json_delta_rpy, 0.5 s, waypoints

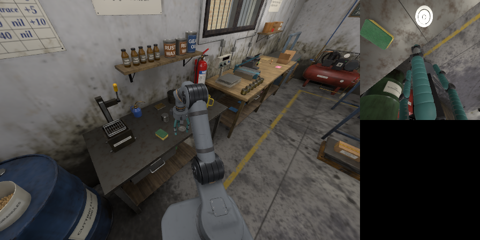R 621 -5 932, 1 0 -100, 53 -85 0, 84. Base. Head -14 42. Camera 22 148 1590, 72 -18 -67, -24 -97 0

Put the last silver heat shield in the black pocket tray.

{"arm": {"position": {"x": -0.5, "y": 0.3, "z": 0.4}, "rotation": {"roll": -0.1, "pitch": -0.1, "yaw": 0.0}}, "base": {"forward": 20.9, "left": 11.4, "turn_left": -4.2}}
